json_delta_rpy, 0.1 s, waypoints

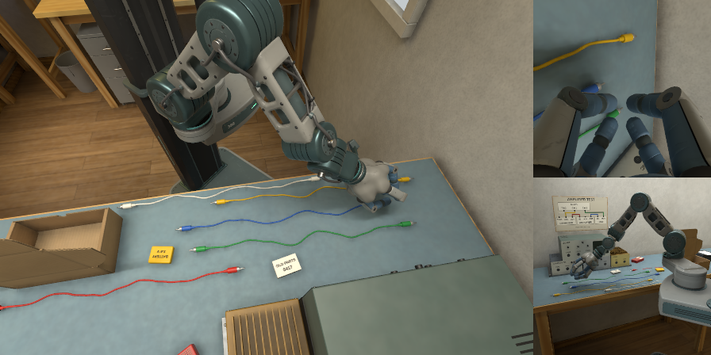R 669 60 82, 59 48 -64, 80 -26 54, 23, tips 0 -21 158, 21 0 157, 0 21 158, -21 0 158. Base. Camera 606 -381 664, -33 41 -85, 79 61 -1

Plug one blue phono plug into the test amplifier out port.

{"arm": {"position": {"x": 3.2, "y": 11.7, "z": -22.8}, "rotation": {"roll": 0.0, "pitch": -0.1, "yaw": 0.4}, "grip": 0.16, "thumb": {"thumb_x": 0.0, "thumb_y": -1.6, "thumb_z": 0.3}, "index": {"index_x": 2.2, "index_y": 0.0, "index_z": 0.2}, "middle": {"middle_x": 0.0, "middle_y": 2.1, "middle_z": 0.2}, "ring": {"ring_x": -2.0, "ring_y": 0.0, "ring_z": 0.1}}, "base": {"forward": 1.1, "left": 0.0, "turn_left": 0.0}}
